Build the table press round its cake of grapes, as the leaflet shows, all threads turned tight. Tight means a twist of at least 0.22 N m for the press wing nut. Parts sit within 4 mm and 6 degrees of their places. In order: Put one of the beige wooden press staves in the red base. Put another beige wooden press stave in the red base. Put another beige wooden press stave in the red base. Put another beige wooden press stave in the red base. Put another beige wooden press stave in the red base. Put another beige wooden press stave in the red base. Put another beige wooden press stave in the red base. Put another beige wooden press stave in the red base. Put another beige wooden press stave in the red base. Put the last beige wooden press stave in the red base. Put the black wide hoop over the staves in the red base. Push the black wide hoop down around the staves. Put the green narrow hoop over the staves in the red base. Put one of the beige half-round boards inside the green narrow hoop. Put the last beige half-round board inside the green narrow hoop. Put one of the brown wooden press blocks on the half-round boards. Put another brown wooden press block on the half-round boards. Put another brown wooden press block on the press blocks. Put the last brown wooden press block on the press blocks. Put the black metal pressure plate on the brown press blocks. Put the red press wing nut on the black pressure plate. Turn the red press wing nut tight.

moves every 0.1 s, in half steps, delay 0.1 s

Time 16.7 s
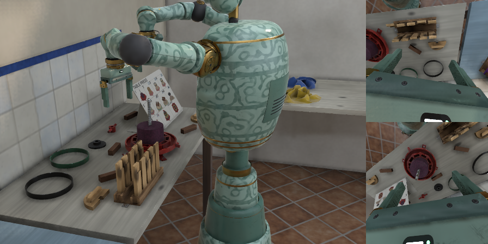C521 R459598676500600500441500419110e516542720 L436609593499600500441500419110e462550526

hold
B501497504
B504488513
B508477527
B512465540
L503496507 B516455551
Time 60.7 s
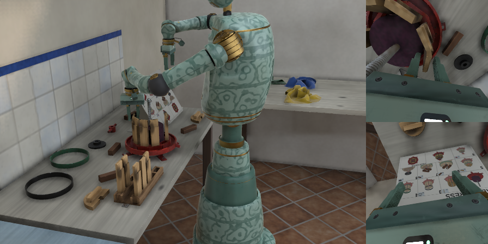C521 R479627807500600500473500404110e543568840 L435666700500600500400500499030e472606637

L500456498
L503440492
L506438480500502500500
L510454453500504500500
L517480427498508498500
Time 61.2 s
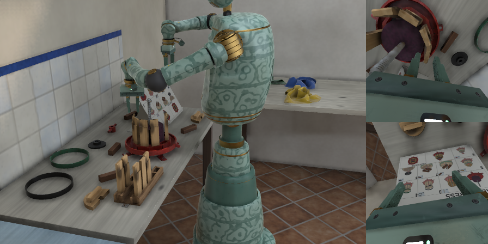C521 R479627807500600500473500404110e543568840 L436654697499600501400499500030e470601633

L523500398498510498500
L529510376500512498500
L532516366500512498500
L533516364500512500500
L531516364500512500500
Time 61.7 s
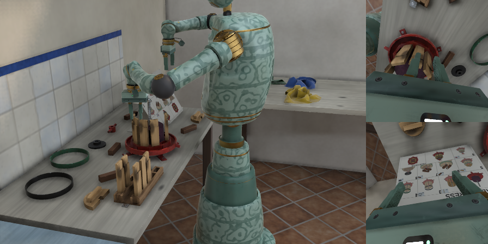C521 R479627807500600500473500404110e543568839 L442655668499600500400499509030e477600608

L530514366500512498500
L531514364498514498500
L531514364498514498500
L530516366500512500500
L530514370500512500500
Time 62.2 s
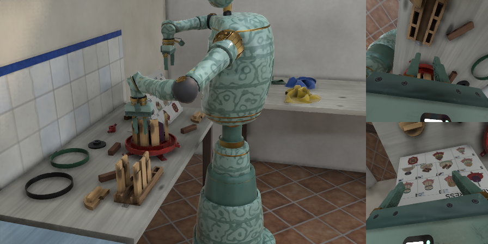C521 R479627807500600500473500404110e543568840 L450659632500600500402500521030e498596582

L527512380498512500500
L523512398498510500500
L517520423500506500500
L510530455500504500500
L506542480
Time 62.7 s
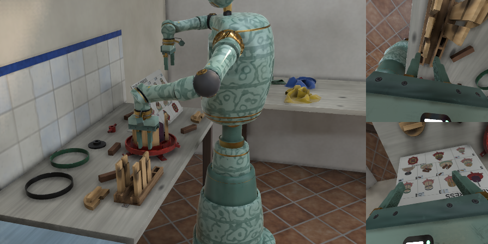C521 R479627807500600500473500404110e543568840 L456663606500600500404500529030e515587569

L503550494
L500540500
L500522502500500500470
L502508500
hold
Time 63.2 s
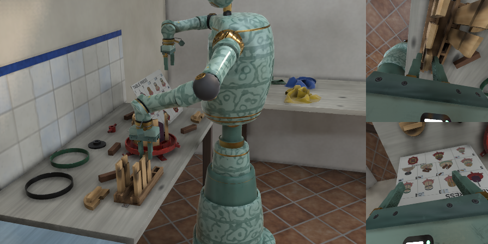C521 R479627807500600500473500404110e543568840 L457672604500600500405500530011e515591570

hold
L500500500
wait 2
L500478500
L502454502
L503440510500498500500
L506440527500494500500
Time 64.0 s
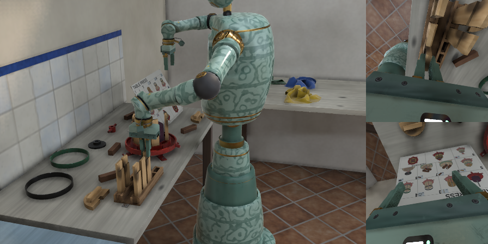C521 R479627807500600500473500404110e543568840 L457668605500600500405500530010e516589570

L511442557502486502500
L516444588502478502500
L520440610504472502500
L521434620504470504500
L521434622504470504500
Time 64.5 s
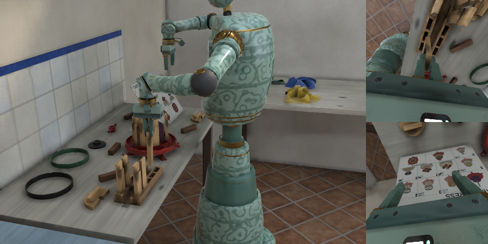C521 R479627807500600500473500404110e543568840 L460652622498600501401497515010e512587571

L521434622502470504500
L521434622502470504500
L521432624502470504500
L523432625502468504500
L521432624502468504500
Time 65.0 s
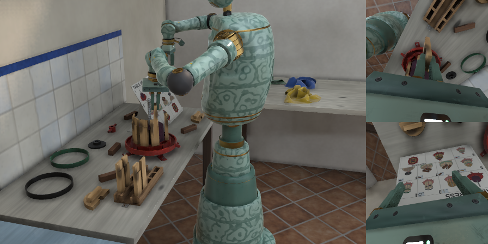C521 R479627807500600500473500404110e543567840 L465635655492600501401492488010e490588585

L521432622501468506500
L521432622501468506500
L521434620502468504500e440422629
L521436622502468504500e459420639
L519456616501470506500e476432628
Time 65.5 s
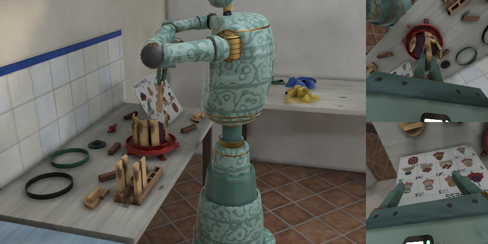C521 R479627807500600500473500404110e543568840 L471617687487599499409487461010e467570617

L516480606501474506500e489456618
L515522580502480502500
L511560557502484502500
L505600531e495580532
L503626514504496500500e499610512
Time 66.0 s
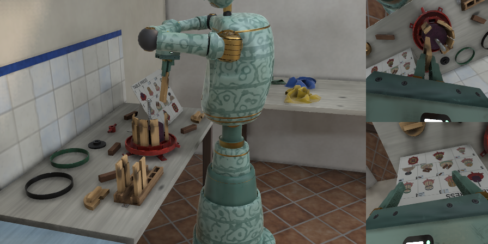C521 R479627807500600500473500404110e543568840 L475617711483598495420483443010e464562645

L502640504e506622499
L502636500e515616493
L502616498
L500590498
L500558498
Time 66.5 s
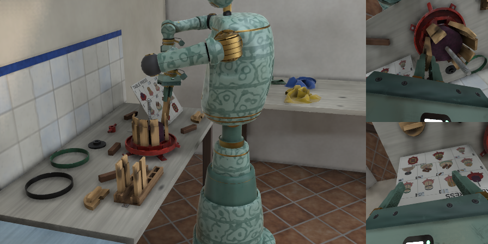C521 R479627807500600500473500404110e543568839 L475650713483598495421484441010e466589646

L502532498
hold
L500504498
hold
hold
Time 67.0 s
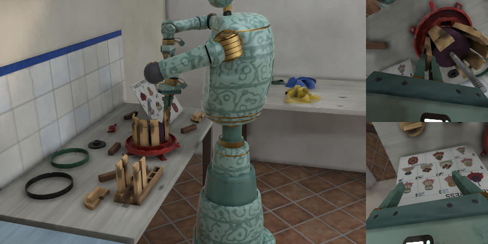C521 R479627807500600500473500404110e543568840 L475658713483598496421484441010e468596646

L494504501
L490510503502500500500
L494510503
L500508500
L508504499
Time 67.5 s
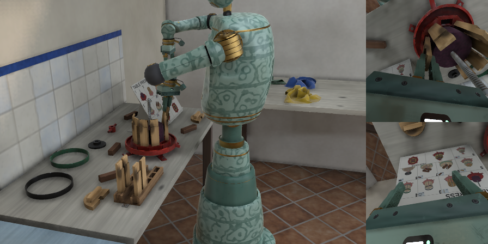C521 R479627807500600500473500404110e543568840 L474660714483599497421484441010e468597645

L512500497500500498500
L500502496503500492500
L486504495506500482500
L476506494506498476500
L474506496506498476500
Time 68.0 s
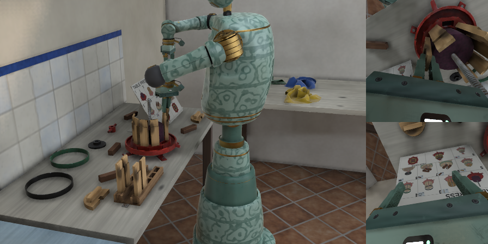C521 R479627807500600500473500404110e543568840 L473661713491600499420492441010e469599642

L482504498
L494502499502500496500
hold
hold
L500508500
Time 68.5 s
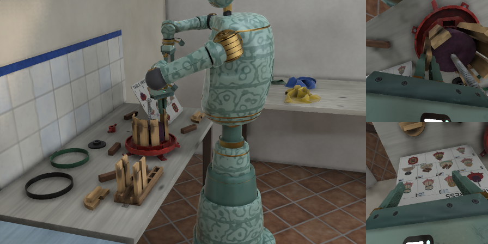C521 R479627807500600500473500404110e543568839 L470662712500600501420500440010e469600639

L500518500
L500518500
L500512500498500500520
hold
hold
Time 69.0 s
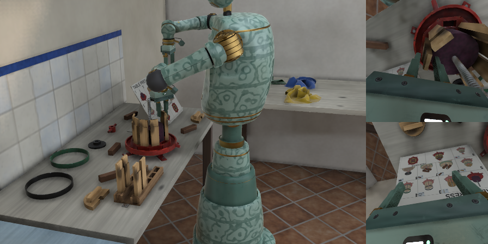C521 R479627807500600500473500404110e543568840 L470666712500600500420500440030e470602640

hold
hold
L500500500
hold
hold
hold
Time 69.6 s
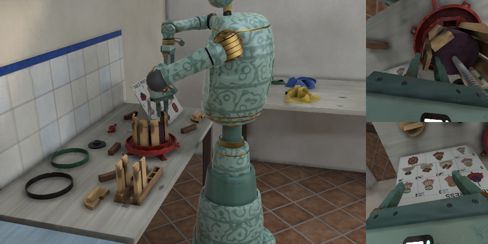C521 R479627807500600500473500404110e543568840 L469666712500600500420500440030e470602640

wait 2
L500476500e496492498
L500454498
L499436490500502500500
L496436476500506500500
L493456447500512500500
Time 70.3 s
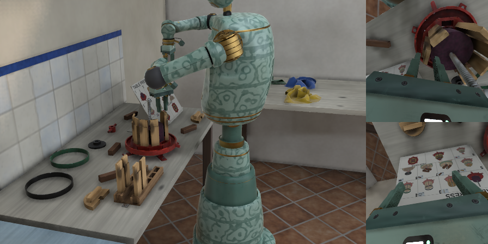C521 R479627807500600500473500404110e543568840 L469658711500600501420500441030e468598639

L490482417498518500500
L486500386498526500500e522506392
L484508368500530498500
L483514360500532498500
L483514360500532500500
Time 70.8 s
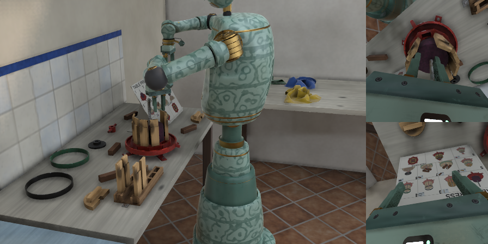C521 R479627807500600500473500404110e543568840 L466653688500600501410500456030e472595615

L483514358498532500500
L483512360498532500500
L483512360500532500500
L481512360500532500500
L481514358500532500500
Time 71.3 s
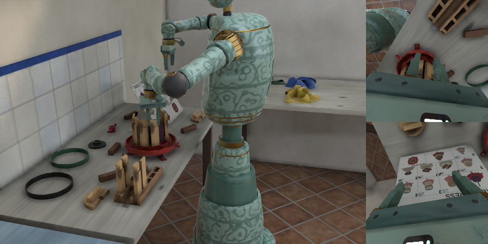C521 R479627807500600500473500404110e543568840 L461656651500600501401500484030e492593585

L483514362500532500500
L483512362498532502500
L481512360498532502500
L480510368500530502500
L483512380500528500500
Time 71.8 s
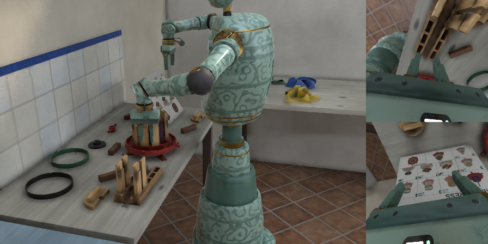C521 R479627807500600500473500404110e543568840 L457660613500600500401500513030e512585570

L488516411498522500500
L493522441498516502500
L497540470
L499552490
L500546500500500500500
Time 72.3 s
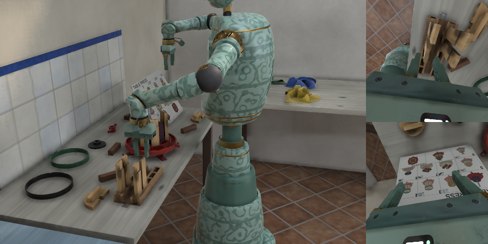C521 R479627807500600500473500404110e543568840 L454666592500600500405500530030e517583568

L500526502500500500470
L502512500
hold
hold
hold
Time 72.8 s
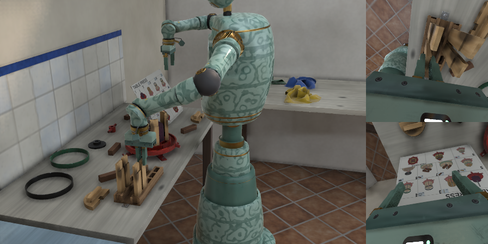C521 R479627807500600500473500404110e543568840 L454672592500600500405500530010e515586569

hold
L500478500
L500456502
L497442510
L496440524500502500500
L491444555500504498500
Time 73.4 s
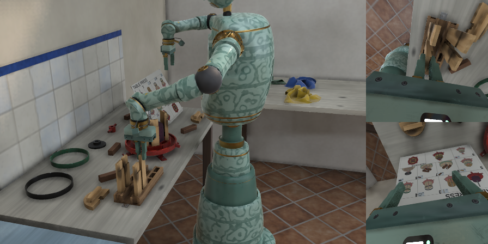C521 R479627807500600500473500404110e543568840 L454665593500600500405500530010e517584568

L486448585500506496500
L482446609501508494500
L481442619501510494500
L480438627501510494500e420504545
L480438627501510494500e413496554
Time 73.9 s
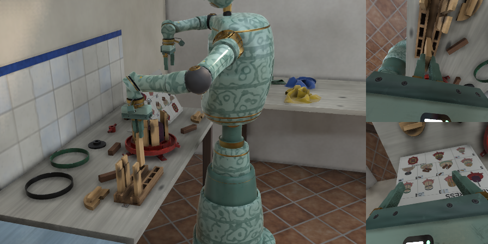C521 R479627807500600500473500404110e543568840 L450650615503600500406503535010e506585573

L479438625500510496500
L479440623500508496500
L479438623501508494500
L481438625501510494500
L481440625500510496500
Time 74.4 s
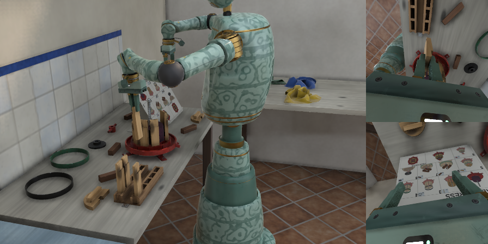C521 R479627807500600500473500404110e543568839 L444634648508600499410507543010e483582590

L480438627500508496500
L479438623500508496500
L479438621500508496500
L479440625500510496500
L481444623500510496500
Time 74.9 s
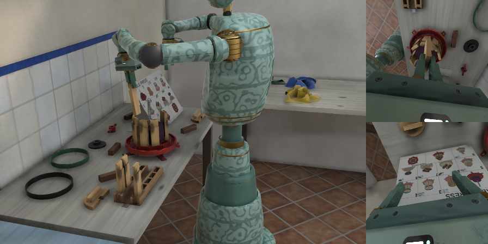C521 R479627807500600500473500404110e543568839 L438618681513599498414512550010e466571619

L481464615500508496500
L483490601500506498500
L487532575500506500500
L489570553502504500500
L493606528502502500500
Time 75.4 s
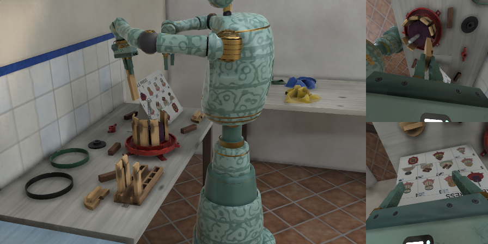C521 R479627807500600500473500404110e543568839 L434613709516599496419516556010e464566651

L497630510
L500638500
L500636498
L500612498
L500590496
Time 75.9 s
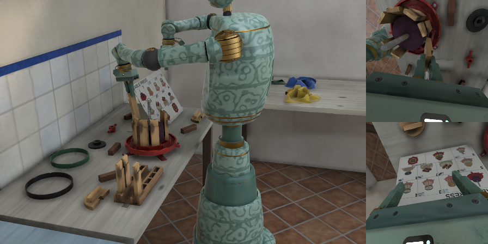C521 R479627807500600500473500404110e543568839 L433644714517599496419516557010e466586657

L500556496
L500530496
L500512498
L500504498
hold
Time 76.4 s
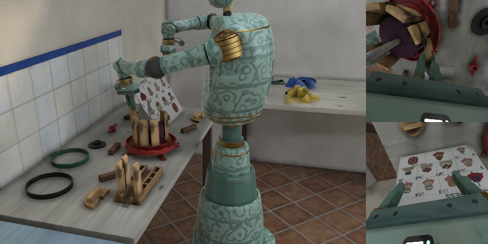C521 R479627807500600500473500404110e543568840 L433658713516599496419516557010e469593659

hold
hold
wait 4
L508504497502500500500
L513512493
L511512493
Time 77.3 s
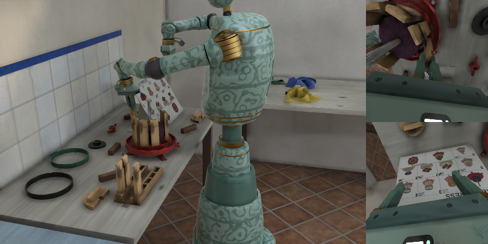C521 R479627807500600500473500404110e543568840 L434659713516599497419515557010e469594658

L504508496
L494504499
L488502499
L498500496503502508500
L517502493504502518500
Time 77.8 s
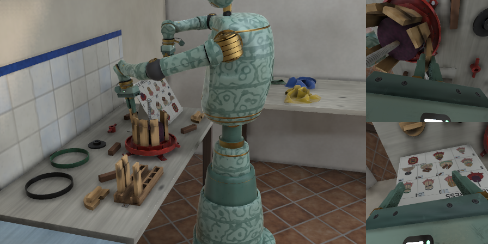C521 R479627807500600500473500404110e543568840 L434661712516599497419515557010e469595658

L527508492506500525500
L529510493506500523500
L520506496503500514500
hold
hold
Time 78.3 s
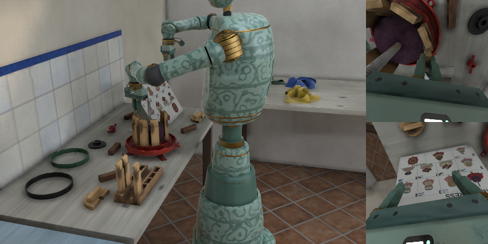C521 R479627807500600500473500404110e543568839 L439662711499600501419499558010e468598645

hold
L502508498
L502518498
L502518500
L502512500500500498520
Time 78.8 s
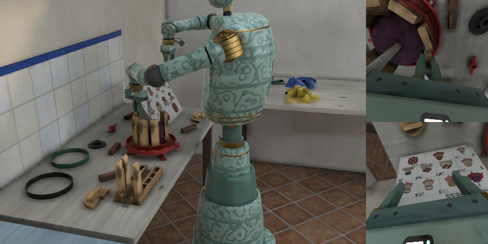C521 R479627807500600500473500404110e543568840 L439665711499600501418499558010e469599645

hold
hold
hold
hold
hold
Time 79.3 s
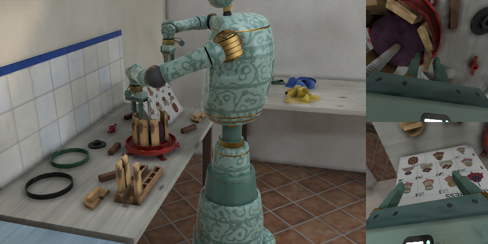C521 R479627807500600500473500404110e543568840 L439666711500600501418499558030e469600645

hold
hold
L500478498
L500458498
L501448492
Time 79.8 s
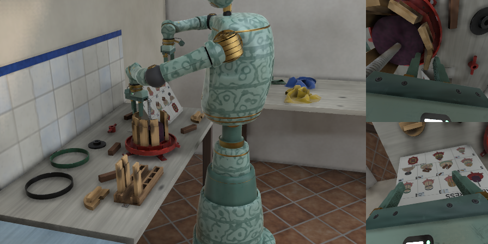C521 R479627807500600500473500404110e543568840 L439663711500600501418499558030e469599645

L502454482
L500472456500496500500
L499490426500494500500
L496500395500492498500
L495502375500490498500
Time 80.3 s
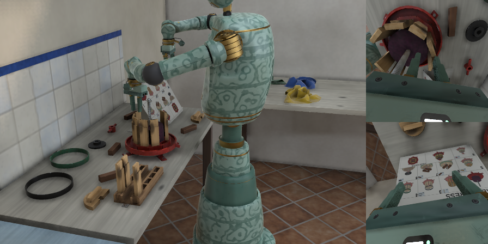C521 R479627807500600500473500404110e543568840 L439655699499600501417499556030e467594635

L498502365498490498500
L498502363498490500500
L497502361498488500500
L497504361500488498500
L496502363500488498500
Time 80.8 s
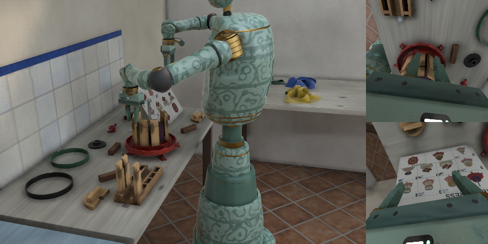C521 R479627807500600500473500404110e543568840 L438656664499600501412499547030e476593605

L496502365498490500500
L494502363498490500500
L496502365498490500500
L496502365500488500500
L496502363500488500500
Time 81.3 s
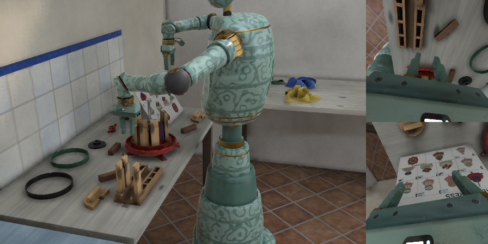C521 R479627807500600500473500404110e543568840 L437656628500600500408500538030e491589584

L496504373498490500500
L496508389498492500500
L498526417498494500500
L499546446500494500500
L498562474
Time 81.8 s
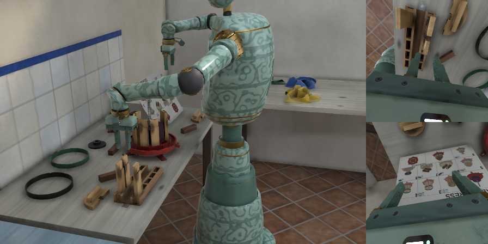C521 R479627807500600500473500404110e543568840 L436661599500600500405500531030e502587576

L499562494
L500548502
L502526500498500502470
L502510500
hold
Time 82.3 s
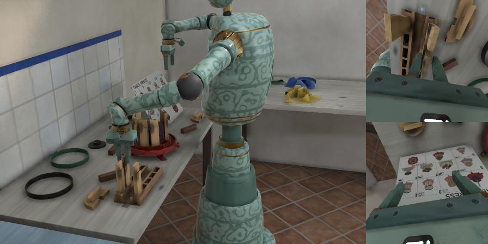C521 R479627807500600500473500404110e543568839 L436673597500600500405500530011e501592578

hold
hold
hold
L500476500
L500454502
L505440511500502500500
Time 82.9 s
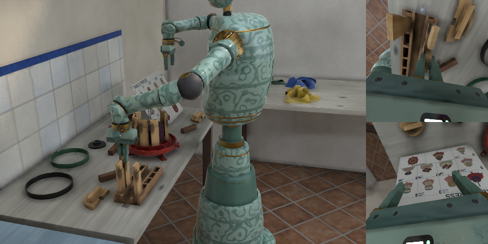C521 R479627807500600500473500404110e543568840 L436669597500600500405500530010e501592577

L512438525502502500500
L523434552504506502500
L535432580504508502500e511470487
L547430601504510502500e503472492
L550426609506512503500
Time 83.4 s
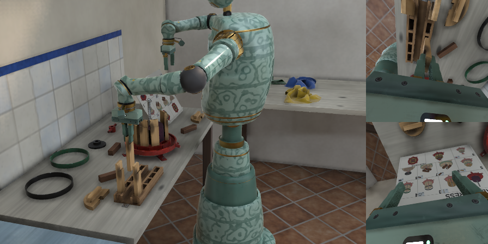C521 R479627807500600500473500404110e543568840 L441653610498600501406497534010e504585574

L550424613506512503500
L550422613506512503500
L552422613506512503500
L552422615506514503500
L550424613506514503500
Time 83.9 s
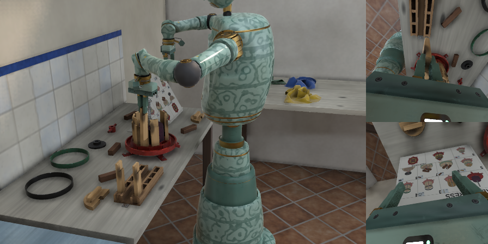C521 R479627807500600500473500404110e543568840 L454633640494600506411492544010e500580576

L550422615506512503500
L550422613506512503500
L550428611506512503500
L549448605506510503500
L544474594506510503500
